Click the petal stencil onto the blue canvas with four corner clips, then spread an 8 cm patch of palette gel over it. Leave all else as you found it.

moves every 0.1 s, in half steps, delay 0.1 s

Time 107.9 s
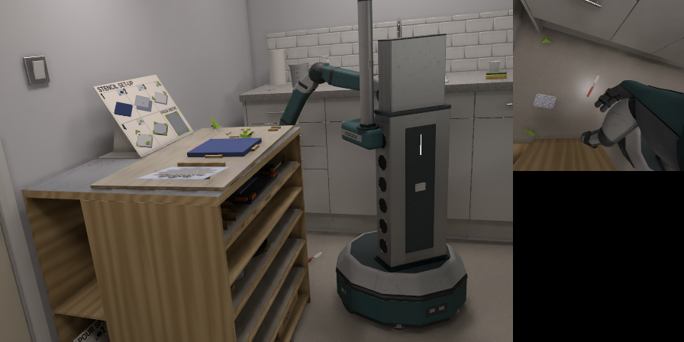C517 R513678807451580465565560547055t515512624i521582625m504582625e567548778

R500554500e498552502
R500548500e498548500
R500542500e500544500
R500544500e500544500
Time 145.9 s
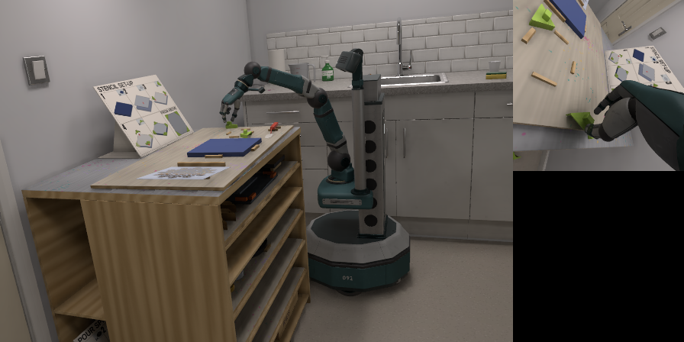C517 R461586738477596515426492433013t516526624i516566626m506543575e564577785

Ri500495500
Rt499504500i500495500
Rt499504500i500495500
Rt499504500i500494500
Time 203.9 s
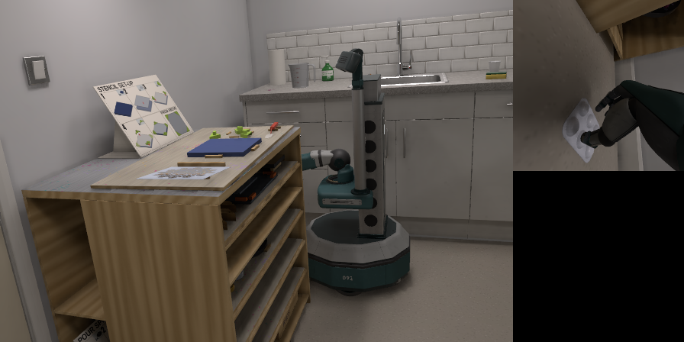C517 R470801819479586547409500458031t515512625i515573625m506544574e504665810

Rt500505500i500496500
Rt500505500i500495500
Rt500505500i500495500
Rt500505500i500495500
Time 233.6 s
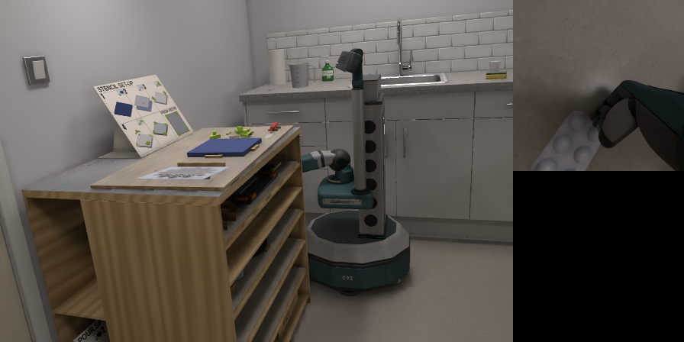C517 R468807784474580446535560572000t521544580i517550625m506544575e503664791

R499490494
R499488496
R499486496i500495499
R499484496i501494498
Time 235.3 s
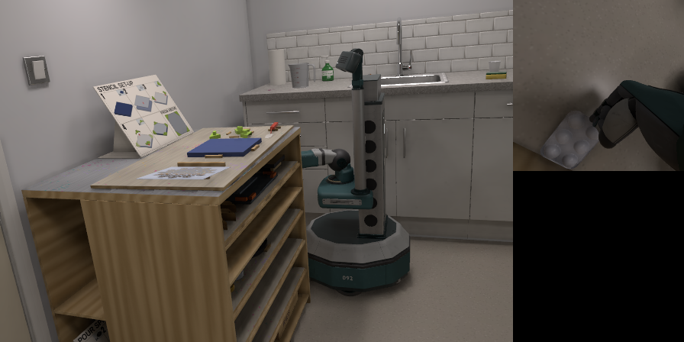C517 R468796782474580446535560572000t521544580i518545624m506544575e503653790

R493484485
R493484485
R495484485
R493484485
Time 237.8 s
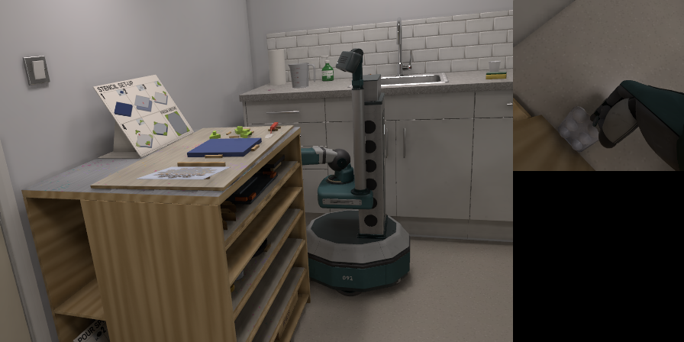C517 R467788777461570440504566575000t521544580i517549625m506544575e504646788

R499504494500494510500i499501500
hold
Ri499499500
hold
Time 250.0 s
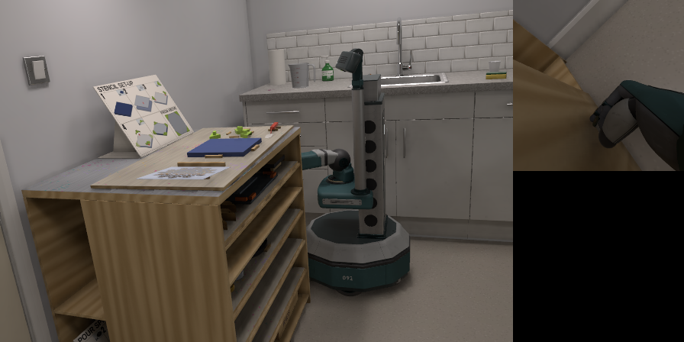C517 R459781755447546429467566567000t521544580i517546624m506544575e506652774

hold
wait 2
R509494525500506500500
R518488550502508500500
R519488557513496504500
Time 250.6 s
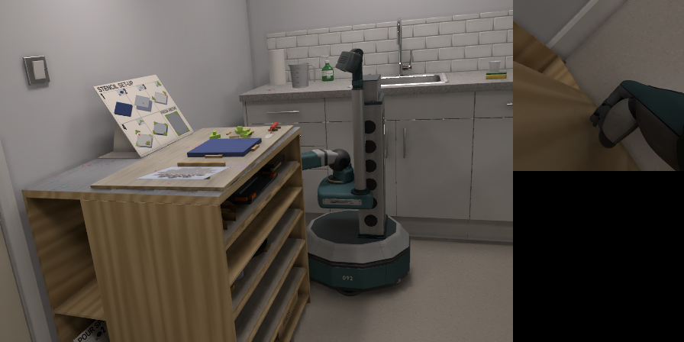C517 R460781757446546429468566568000t521544580i517546624m506544575e505652775

R516492552527480505500
R510496541536466507500
R504496530542458508500
R502498522544454506500
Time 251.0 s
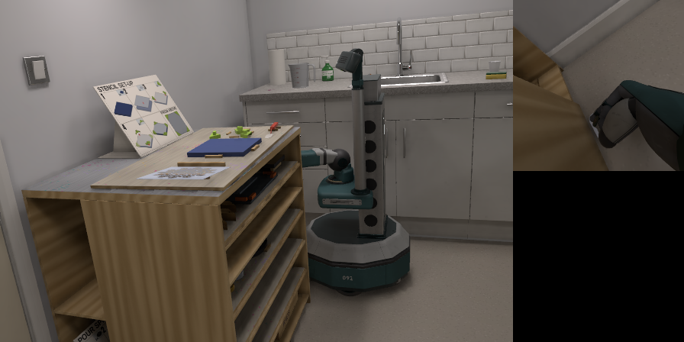C517 R464780768453556432457553573000t521544580i517546624m506544575e504649782

R501500516544454506500
R501502514542454506500
R500500512542454506500
R500500512542452506500
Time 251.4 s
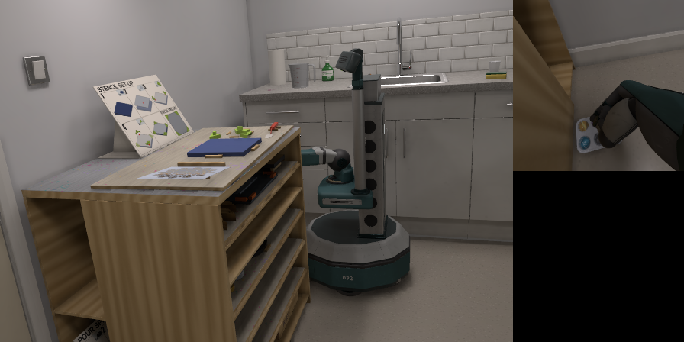C517 R465780772471575440431528567000t521544580i517546624m506544575e504647786

R500500510544452504500
R502500510542452504500
R501500508540454505500
R503502504525470503500
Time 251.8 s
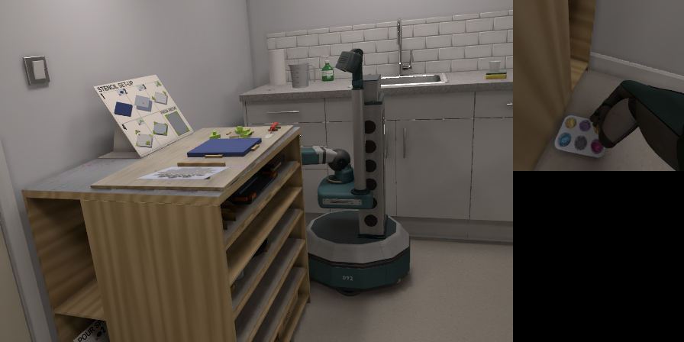C517 R465781775486590458411507545000t521544580i517546624m506544575e504645787

hold
hold
R500500500
hold
hold
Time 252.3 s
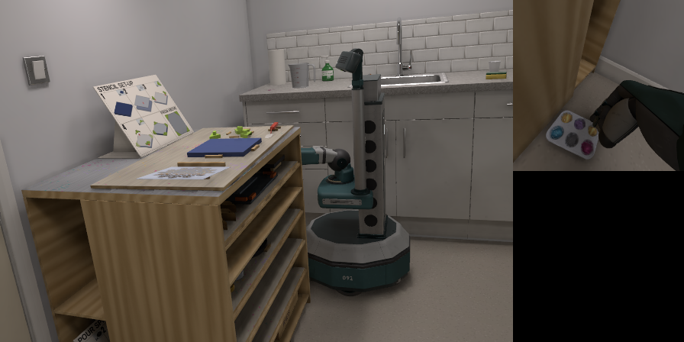C517 R466781776490594467406502533000t521544580i517546624m506544575e504645787

Rt500500502i499504501
Rt499498518i498516504
Rt497481538i497537504
Rt494458541i497547501
Rt496448526i500542497
Rt498460507i501526496
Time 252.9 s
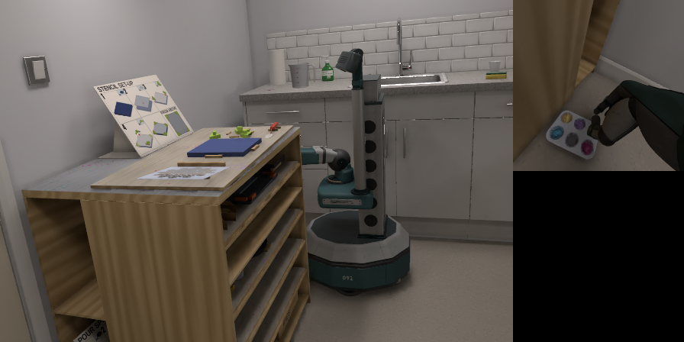C517 R466781776490594467406502533016t518529616i515576629m506544575e504645787

Rt500481499i501513497
Rt499493498i500508498
hold
hold
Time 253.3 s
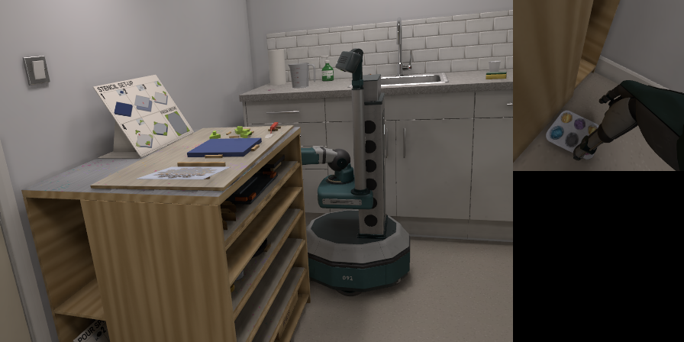C517 R466781776490594467406502533068t516490624i515601625m506544575e504645787

hold
R487500541504506499500t500504501i500493501
R477500584506510501500t501511502i500482502
R471500603508512500500t500515501
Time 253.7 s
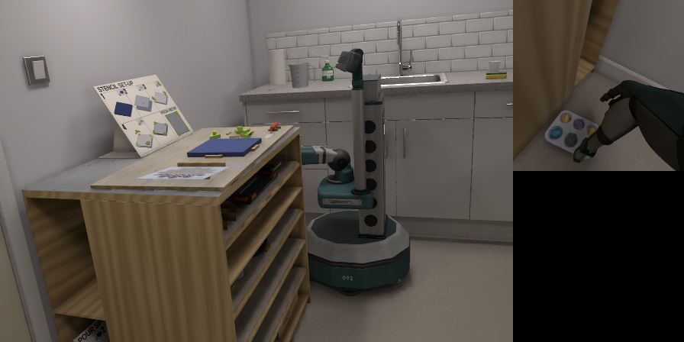C517 R465781779490594468406502534070t515489623i515604624m506544575e504645789

R471500603508512500500t500513500i500487500
R471500605508512500500t500509500i500489500
R472500607510512500500t500511500i500489500
R474500607510512498500t500512500i500488500
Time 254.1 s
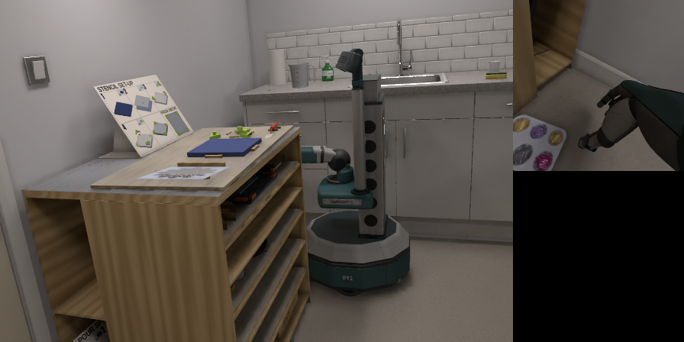C517 R459782800487596475410499543044t515505625i515584625m506544575e504645803

R476500606510510498500t500511500i500488500
R480502608510510498500t500509500i500488500
R486502610510510498500t500509500i500495500
R490504610510510498500t500510500i500496500
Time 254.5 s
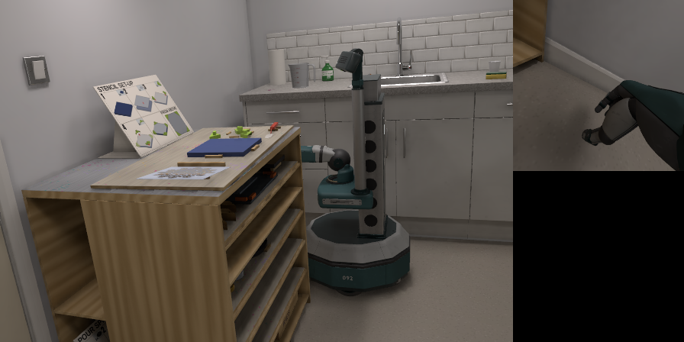C517 R454782822487597482413497549024t515517625i515570626m506544575e506646816

R497504611508510499500t500501499i500496499
R503506609508510499500t500504498i500492498m500500497
R509508610508510499500t500502500i500498500m500500499
R517510609507510497500t500506499i500497499m500500499
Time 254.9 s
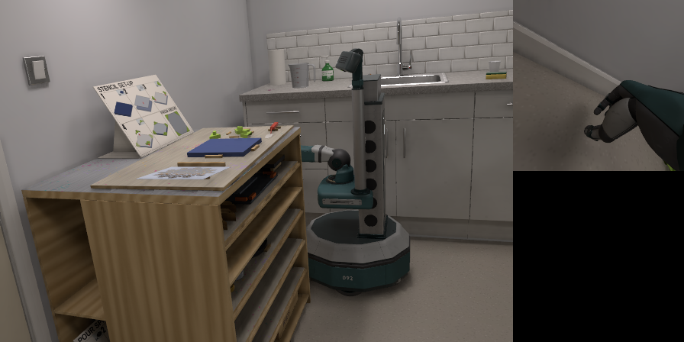C517 R452783845487599489417495556015t515524624i515564625m506544574e509649828

R521510608507510497500t501508499i501496499m500500497
R526512605507510497500t500499500i500501500m500500501
R532512604507510497500t500501500i500499500m500500501
R538512603507510497500t499496501i499505501m500500503
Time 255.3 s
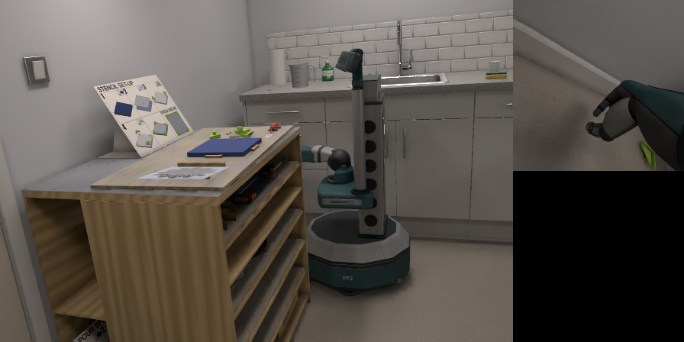C517 R456785867489599495421494561006t516530623i516560624m506544571e514653839

R540512602507510497500t500502500i500499500m500500501
R542514602507510497500t500500501i500504501
R541516600506510497500i500502501
R541514600506510497500
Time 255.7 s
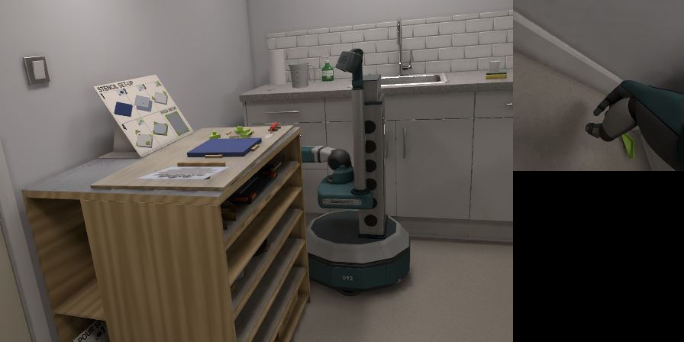C517 R464788888492600501426494567009t515529624i516563625m507544574e521658849

R543514600505510495500
R543514600505510495500
R540512592505508495500
R526508560
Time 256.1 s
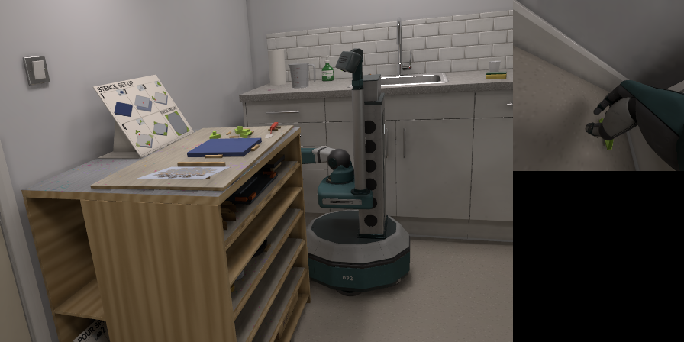C517 R473791908495600504431494572011t515528625i516565626m507544574e529664857

R511502524
hold
hold
hold
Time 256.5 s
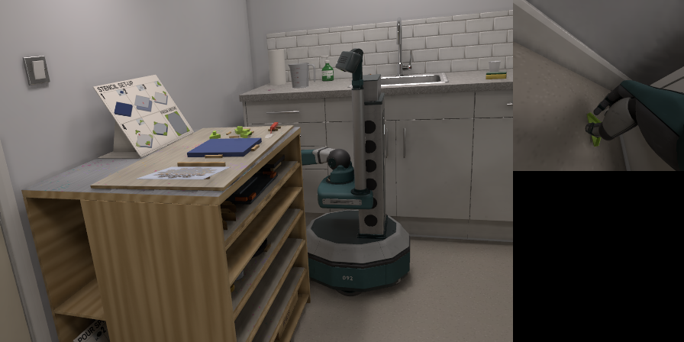C517 R476792916497600506432494573011t515528625i516565626m507544574e532667859

R494506523500500500500
R491514547502502498500
R489520551
R490522543500500498500
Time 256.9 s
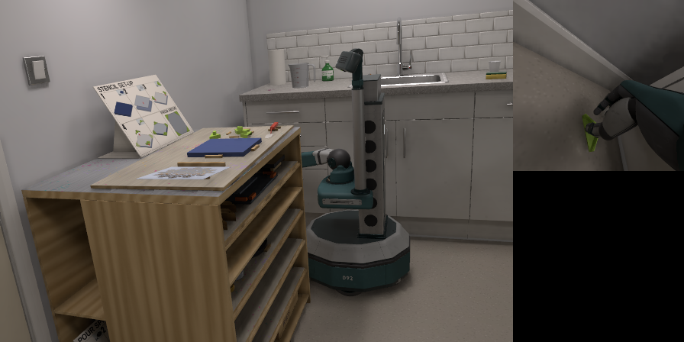C517 R475794922498600506432494573011t515528625i516565626m507544574e533672859

R495526527500500498500
R498530513
R499530504
R500526500t500506500i500494500
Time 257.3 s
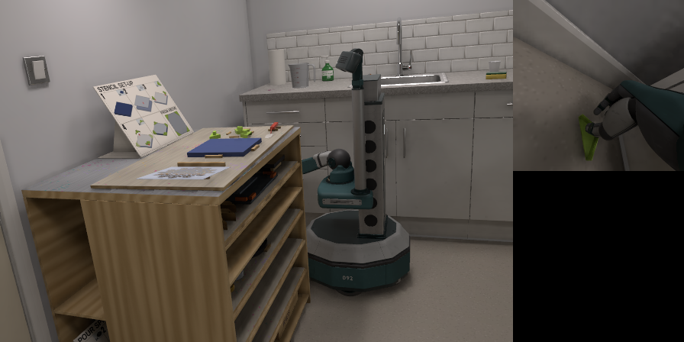C517 R474800927499600506432495574011t515528625i516565626m507544574e536685858

R500516500
Rt500506500i500494500
Rt500506500i501493500
Rt500505500i501494500
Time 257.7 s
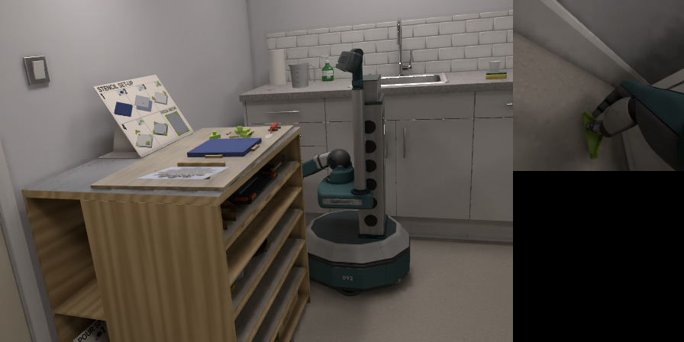C517 R474802927499600506432495574002t516534625i516559626m507544574e537690856

Rt499505500i501493500
Rt499506499i500499499
Rt500506499
Rt500504498i501494498
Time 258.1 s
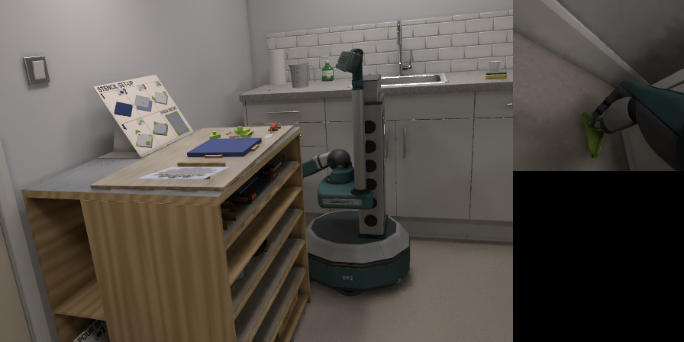C517 R474803927499600506432495574000t515539625i516555626m506544574e537690856

Rt501505498i502488497m500500497
Rt500505498
Rm500500497
Rt500507498i501492497m500500497
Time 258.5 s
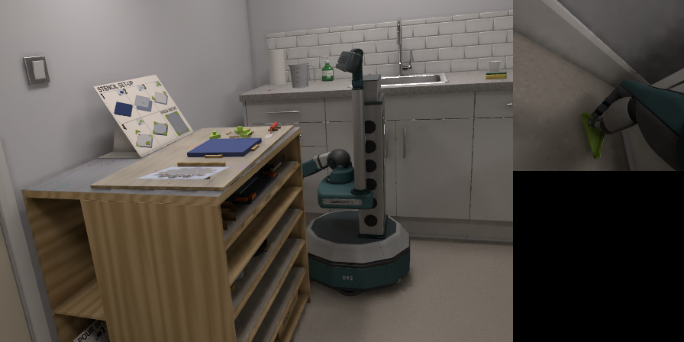C517 R474803927499600506432495574000t515540624i517552626m507544571e537691856

Rm500500497
Rm500500497
hold
Rm500500497
R502498500
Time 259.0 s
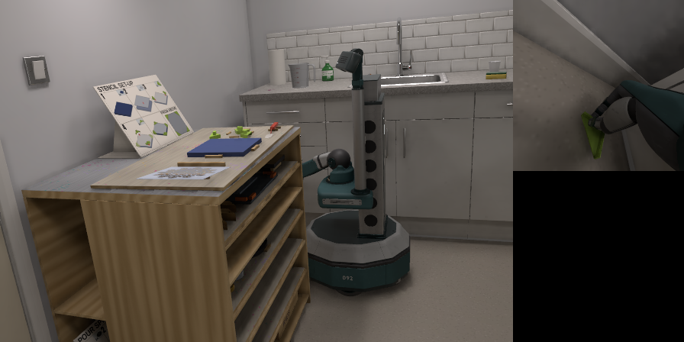C517 R474803927499600506432495574000t515540624i517552626m507544568e537690856

R505480495
R508460486500502502500t501507497m500500497
R498450468496510511500
R486458446492518522500
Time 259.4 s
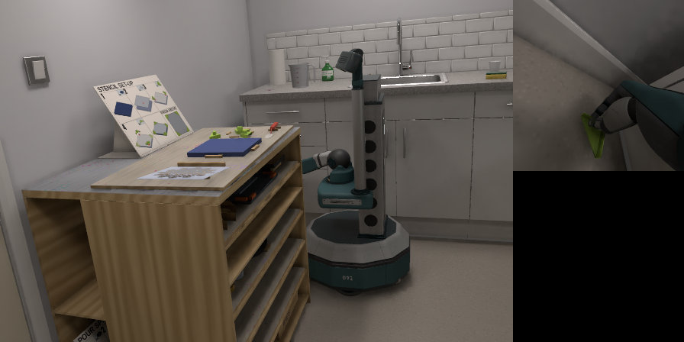C517 R475799926498600507433494574000t515539624i517552626m507544565e535682859

R475472432490524532500m500501499
R467484423485528539500
R467494423484528542500
R469498424482528544500
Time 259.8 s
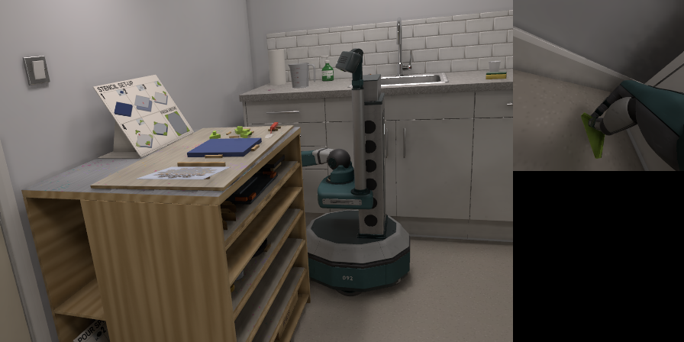C517 R469792912478597501448487584000t515539624i517552625m507545563e530669857

R478504427482526544500
R482506428482524544500
R485510432482522546500
R488514435480520547500
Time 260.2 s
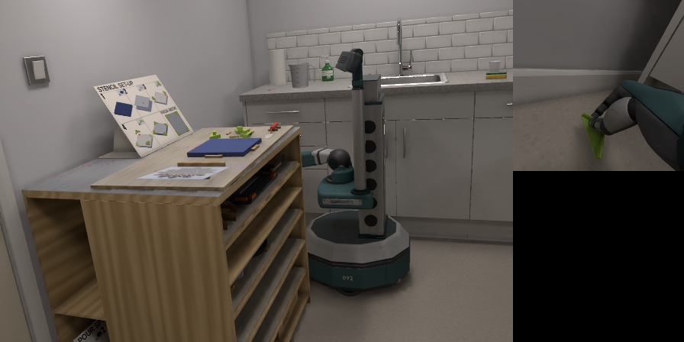C517 R463792897448585497470485594000t515539624i517552625m507545563e525670852

R492516434478518547500
R492516436478516547500
R492518436476512547500
R492518438474510548500
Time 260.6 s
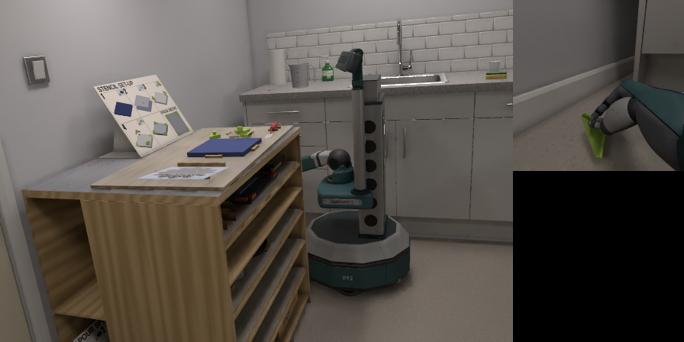C517 R461794884422563494487492599000t515539624i517552625m507545563e523680847

R492516438474508548500
R491516443474506544500
R495510464483502528500
R499504486494500511500
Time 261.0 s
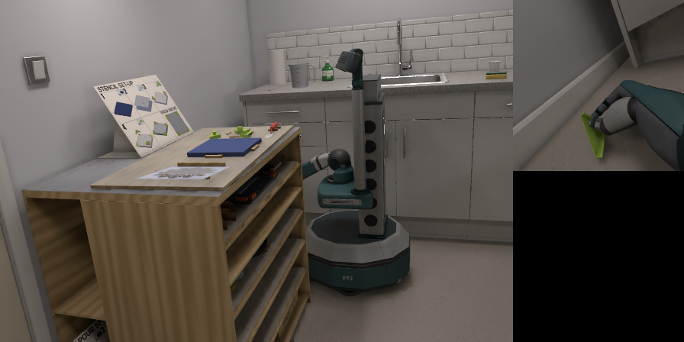C517 R458796871406532491493508599000t515539624i517552625m507545563e523693839

hold
hold
R500500500500500500500
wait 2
R500508500
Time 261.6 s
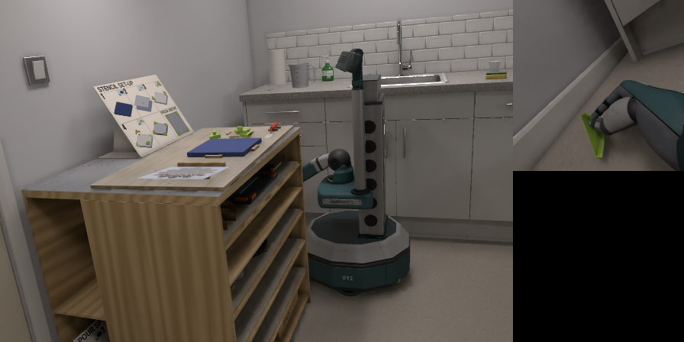C517 R458796869404527490493510599000t515539624i517552625m507545563e523695837

R500518500
R500524500
R500524500
R500520502
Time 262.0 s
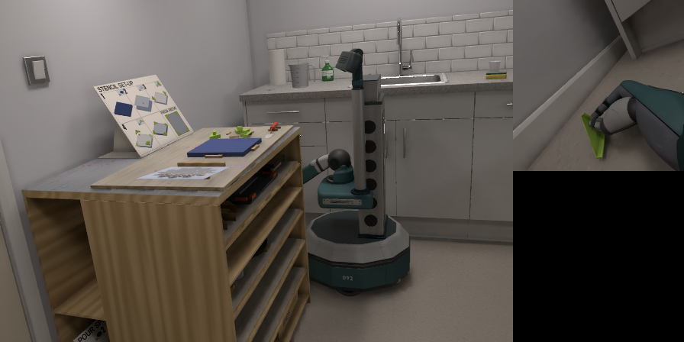C517 R458800869404527490493510599000t515539624i517552625m507545563e525699836

R500514502
R504506501
R510504500
R513504502500502500500
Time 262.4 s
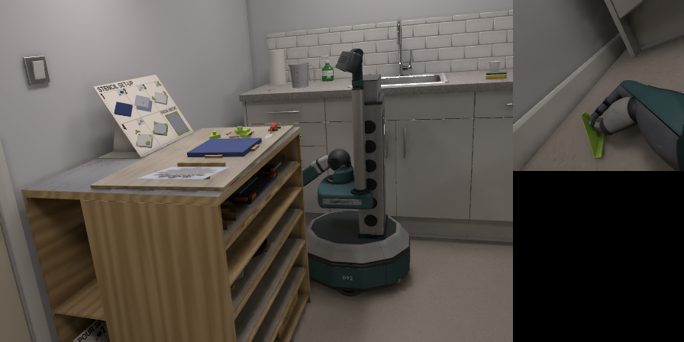C517 R458802869404527491493510599000t515539624i517552625m507545563e526702835

R513504502
R512504500
R512502500
hold
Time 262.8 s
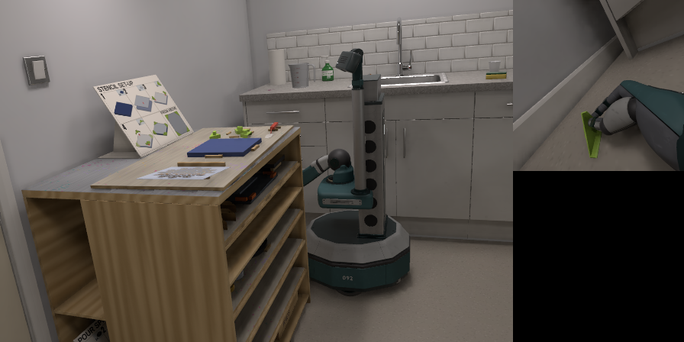C517 R461803869404527491494510599000t516539624i517552625m507545563e527702836

R502500502500500500500
hold
hold
Rt501506498i501495498
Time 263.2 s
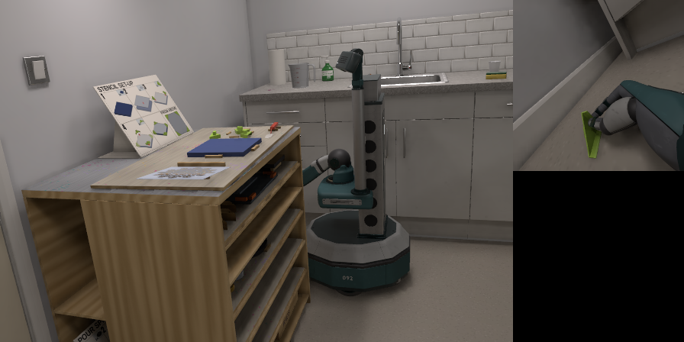C517 R461803869404527492494510599000t516539624i517552625m507545563e527702836

Rt500502499i500498499
Rt500499500i500501500
Rt500497500i500503500
Rt500495500i499505500
Rt500490500i499511499m500499505
R500500500t500493500i499509500m500499504
Rt500497500m500499508
